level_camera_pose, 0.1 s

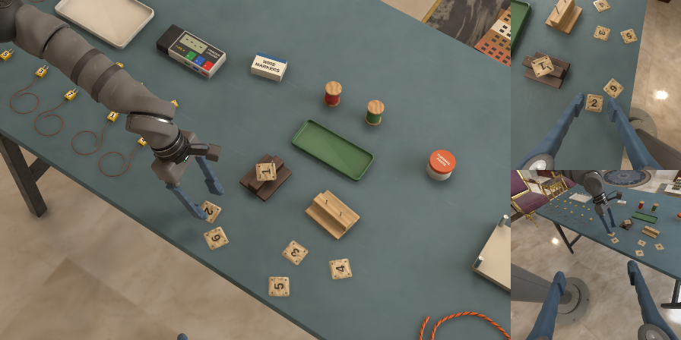R -167 1309 396, -4 67 74, 99 -6 10, 124. L -78 1524 769, 38 90 -22, -49 0 -87, 47. Camera 1575, 1 88 48, 100 -1 0
R458827349496567574599494510124 L480881442538590478451500413047

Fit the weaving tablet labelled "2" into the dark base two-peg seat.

L481883442532593481451500413047
